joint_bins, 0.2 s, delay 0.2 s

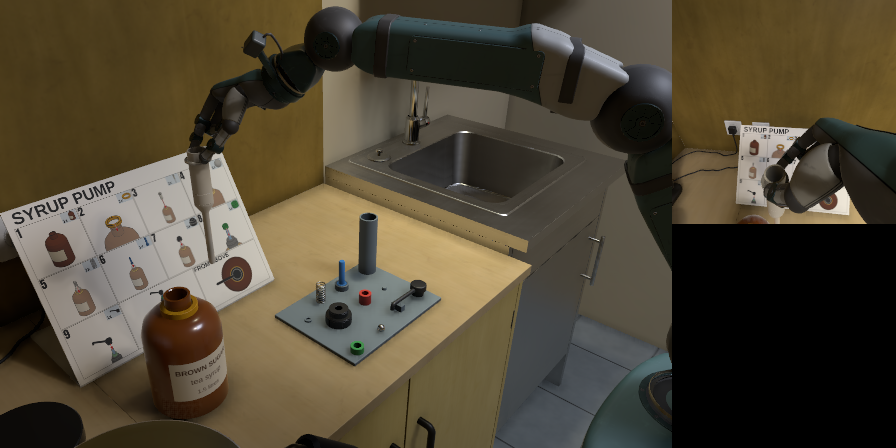R joints -27 22 65 41 54, 662 349 1195, 14 62 -77, 97 -23 0, 12, tips 16 28 124, 16 64 126, 7 45 63. Torso joints 507. Camera -4 781 1500, 61 -64 -48, -72 -69 0

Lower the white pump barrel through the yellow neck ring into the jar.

124 135 121 130 128 0 128 128 128 128 128 128 128 128 128 128
